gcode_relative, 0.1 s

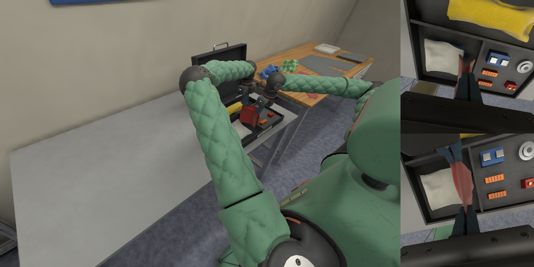R 562 -408 160, 17 0 -98, 0 -100 0, 3. L 665 -409 162, -18 0 -98, 0 -100 0, 2. Base. Camera 144 409 772, 54 -48 -69, -64 -77 4

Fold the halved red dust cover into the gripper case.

T1 G91 G1 X-0.2 Y-1.0 Z-2.0 A0.0 B0.0 C0.0 S0.5
T2 G91 G1 X-0.1 Y-0.6 Z-0.8 A0.0 B0.0 C0.0 S0.0
